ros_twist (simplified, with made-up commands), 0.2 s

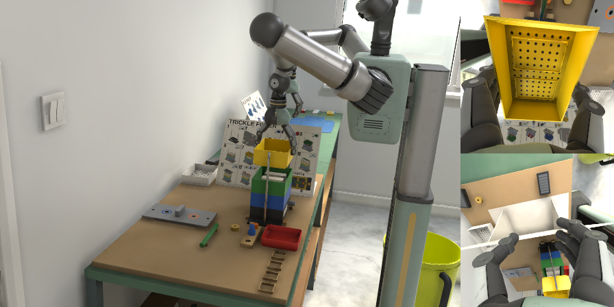R 401 -332 328, -1 2 -100, -99 10 1, 63, tips 0 -41 145, 23 40 147, 0 39 147, -23 39 147. L 372 51 277, 0 0 -100, 100 1 0, 114, tips 0 66 146, 23 -66 148, 0 -66 148, -23 -66 148. Base. Camera 90 1653 739, 26 -92 -29, -96 -28 4

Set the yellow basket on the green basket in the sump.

right_twist: {linear: {x: 0.007, y: -0.123, z: 0.003}, angular: {x: -0.01, y: 0.01, z: 0.39}}
right_gripper: {position: 0.064}
right_thumb: {thumb_x: 0.000, thumb_y: 0.000, thumb_z: 0.000}
right_index: {index_x: 0.000, index_y: 0.000, index_z: 0.000}
right_middle: {middle_x: 0.000, middle_y: 0.000, middle_z: 0.000}
right_ring: {ring_x: 0.000, ring_y: 0.000, ring_z: 0.000}
left_twist: {linear: {x: 0.001, y: -0.001, z: -0.122}, angular: {x: 0.00, y: 0.00, z: 0.00}}
left_gripper: {position: 0.099}
left_thumb: {thumb_x: 0.000, thumb_y: 0.000, thumb_z: 0.000}
left_index: {index_x: 0.000, index_y: 0.000, index_z: 0.000}
left_middle: {middle_x: 0.000, middle_y: 0.000, middle_z: 0.000}
left_ring: {ring_x: 0.000, ring_y: 0.000, ring_z: 0.000}
cmd_vel: {linear: {x: 0.000, y: 0.000}, angular: {z: 0.00}}
